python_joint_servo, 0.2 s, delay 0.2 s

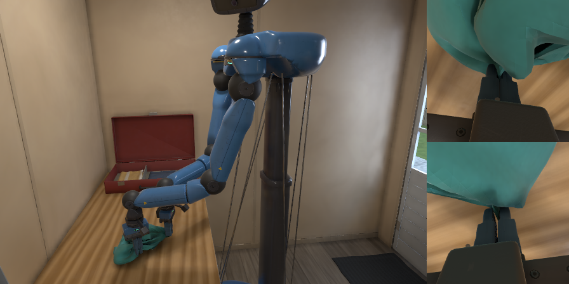R joints -41 9 75 0 -84 53, 381 48 58, -1 0 -100, -21 -98 0, 7. L joints -7 12 71 0 -84 -63, 499 165 63, -1 -1 -100, -94 -35 2, 5. Torso joints 840. Base. Camera 297 1166 785, -11 -96 -27, -99 12 -2
right.servo_j([-0.716, 0.149, 1.316, 0.004, -1.471, 0.923])
right.gripper.move(0.007)
left.servo_j([-0.116, 0.217, 1.242, 0.008, -1.473, -1.094])
left.gripper.move(0.005)
torso.move(0.840)
base.move(0.000, 0.000, 0.000)

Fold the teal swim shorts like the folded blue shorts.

right.servo_j([-0.710, 0.103, 1.484, 0.004, -1.595, 0.918])
left.servo_j([-0.090, 0.144, 1.439, 0.001, -1.600, -1.005])
left.gripper.move(0.000)
